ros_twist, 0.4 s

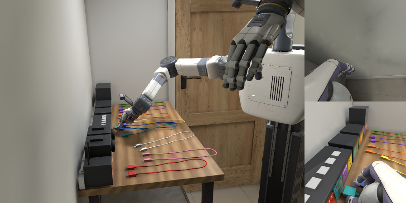R 448 -618 41, 47 -33 -82, -55 -83 2, 8, tips 16 31 124, 15 61 126, 7 45 63, -10 43 56, -22 42 51. L 602 170 432, 0 0 -100, -100 0 0, 96, tips 15 12 123, 21 -106 124, 4 -106 125, -13 -107 122, -28 -104 102. Base. Camera 1104 463 551, -61 -74 -29, -77 64 -2

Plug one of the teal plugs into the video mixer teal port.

right_twist: {linear: {x: 0.009, y: -0.007, z: 0.000}, angular: {x: 0.00, y: 0.00, z: 0.00}}
right_gripper: {position: 0.000}
right_thumb: {thumb_x: 0.000, thumb_y: 0.000, thumb_z: 0.000}
right_index: {index_x: 0.000, index_y: 0.000, index_z: 0.000}
right_middle: {middle_x: 0.000, middle_y: 0.000, middle_z: 0.000}
right_ring: {ring_x: 0.000, ring_y: 0.000, ring_z: 0.000}
right_little: {little_x: 0.000, little_y: 0.000, little_z: 0.000}
left_twist: {linear: {x: 0.000, y: 0.000, z: 0.000}, angular: {x: 0.00, y: 0.00, z: 0.00}}
left_gripper: {position: 0.096}
left_thumb: {thumb_x: 0.000, thumb_y: 0.000, thumb_z: 0.000}
left_index: {index_x: 0.000, index_y: 0.000, index_z: 0.000}
left_middle: {middle_x: 0.000, middle_y: 0.000, middle_z: 0.000}
left_ring: {ring_x: 0.000, ring_y: 0.000, ring_z: 0.000}
left_little: {little_x: 0.000, little_y: 0.000, little_z: 0.000}
cmd_vel: {linear: {x: 0.000, y: 0.000}, angular: {z: 0.000}}
